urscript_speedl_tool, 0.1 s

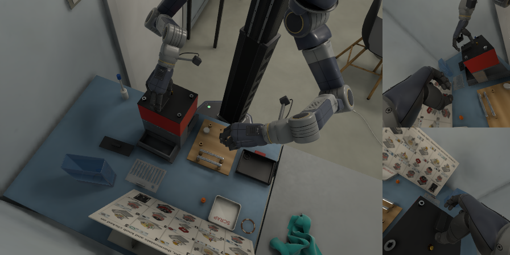R -78 786 544, -2 100 -7, -46 -7 -89, 70, tips 15 4 124, 24 89 125, 7 89 125, -10 40 65, -21 39 59. L 157 737 354, -26 97 4, 96 26 -14, 19, tips 15 -30 124, 23 -64 125, 6 -64 126, -10 -40 66, -21 -39 59. Base. Camera 1068, 3 88 48, 100 -4 0

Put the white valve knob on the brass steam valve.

speedl(in_tool([-0.003, 0.006, -0.044, 0.00, 0.00, 0.00]), a=5) # right
rq_move(68) # right
set_thumb([0.000, 0.000, 0.000]) # right
set_index([0.000, 0.000, 0.000]) # right
set_middle([0.000, 0.000, 0.000]) # right
set_ring([0.000, 0.000, 0.000]) # right
set_little([0.000, 0.000, 0.000]) # right
speedl(in_tool([0.000, 0.000, 0.000, 0.00, 0.00, 0.00]), a=5) # left
rq_move(203) # left
set_thumb([0.000, 0.000, 0.000]) # left
set_index([0.000, 0.000, 0.000]) # left
set_middle([0.000, 0.000, 0.000]) # left
set_ring([0.000, 0.000, 0.000]) # left
set_little([0.000, 0.000, 0.000]) # left
set_base([0.000, 0.000, 0.00])
